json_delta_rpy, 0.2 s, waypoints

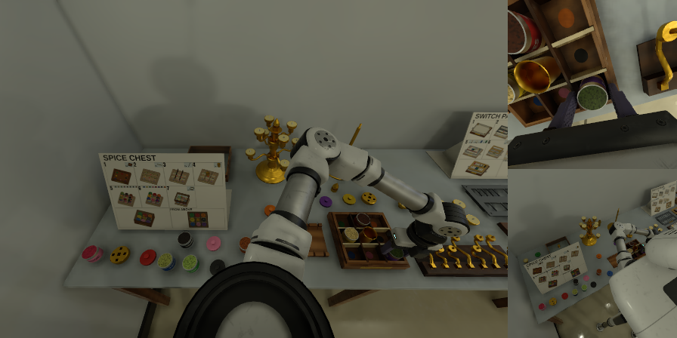R 459 -463 56, -1 1 -100, -13 -99 -1, 56. Base. Head 0 48. Camera 249 0 696, 67 0 -74, 0 -100 0

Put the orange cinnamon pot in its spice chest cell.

{"arm": {"position": {"x": 1.0, "y": 1.0, "z": 19.0}}, "base": {"forward": -0.2, "left": -0.2, "turn_left": 0.0}, "head": {"pan": 0.1, "tilt": 0.1}}
